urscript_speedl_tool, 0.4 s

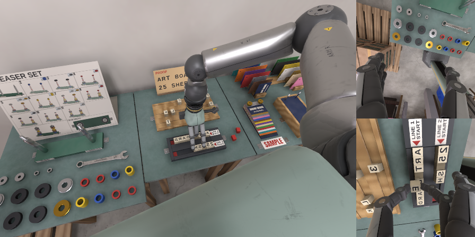R 64 620 355, 3 100 -7, 24 -8 -97, 17, tips 0 -18 145, 23 82 143, 0 16 146, -23 82 144. L -523 333 25, 0 100 0, 92 0 39, 126, tips 0 76 145, 23 -74 147, 0 -74 147, -23 -74 147. Base. Head -23 56. Camera 1510, 0 83 56, 100 0 0

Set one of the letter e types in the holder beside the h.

speedl(in_tool([-0.050, 0.147, 0.015, 0.01, 0.00, 0.02]), a=5) # right
rq_move(250) # right
set_thumb([0.000, 0.000, 0.000]) # right
set_index([0.000, -0.004, 0.003]) # right
set_middle([0.000, 0.000, 0.000]) # right
set_ring([0.000, -0.004, 0.003]) # right
speedl(in_tool([0.000, -0.001, 0.000, 0.00, 0.00, 0.00]), a=5) # left
rq_move(0) # left
set_thumb([0.000, 0.000, 0.000]) # left
set_index([0.000, 0.000, 0.000]) # left
set_middle([0.000, 0.000, 0.000]) # left
set_ring([0.000, 0.000, 0.000]) # left
set_base([0.000, 0.000, 0.000])
set_head([0.00, 0.00])
